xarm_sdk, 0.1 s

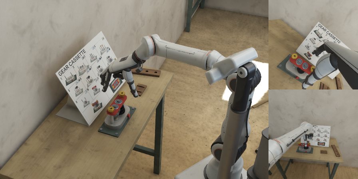R 552 223 162, 2 3 -100, 81 59 3, 130, tips 21 -13 176, 33 138 180, 8 140 178, -14 57 94, -30 55 85. Base. Camera -622 948 1246, 65 -45 -62, -57 -82 -1
arm.set_servo_cartesian([552.4, 223.1, 161.6, 178.1, -1.0, 126.0])
arm.set_gripper_position(811)
arm.move_thumb(21.4, -12.8, 176.0)
arm.move_index(33.3, 137.5, 180.3)
arm.move_middle(8.5, 139.5, 178.2)
arm.move_ring(-13.9, 57.3, 93.8)
arm.move_little(-29.8, 55.5, 84.6)
base.move(0.0, 0.0, 0.0)

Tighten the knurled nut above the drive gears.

arm.set_servo_cartesian([548.3, 229.5, 164.9, 178.2, -1.0, 128.5])
arm.set_gripper_position(700)
arm.move_thumb(21.4, 0.2, 177.0)
arm.move_index(34.0, 135.4, 178.2)
arm.move_middle(8.5, 128.5, 178.2)
arm.move_ring(-13.9, 57.4, 93.8)
arm.move_little(-30.3, 54.9, 84.6)
base.move(0.0, -0.1, 0.0)
